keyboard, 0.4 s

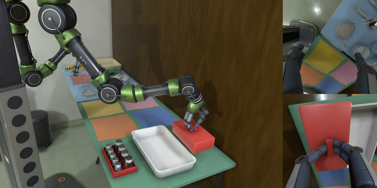R 267 562 904, -3 100 -1, -92 -3 -39, 10, tips 0 -14 144, 12 13 146, -12 13 146. L -412 497 1520, 0 100 0, 52 0 85, 126, tips 0 75 145, 12 -74 147, -12 -74 147. Base. Camera 1523, 1 40 92, 100 -3 0

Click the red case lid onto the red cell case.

R> a71 s14 x10
